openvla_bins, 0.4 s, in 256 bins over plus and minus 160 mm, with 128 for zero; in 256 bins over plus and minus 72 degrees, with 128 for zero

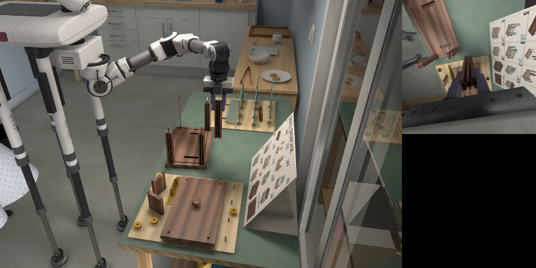R 68 -104 1326, 2 84 54, 98 8 -16, 28. Base. Camera 965, -1 -84 -55

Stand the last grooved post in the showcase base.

93 83 175 128 127 127 0 128 128 128
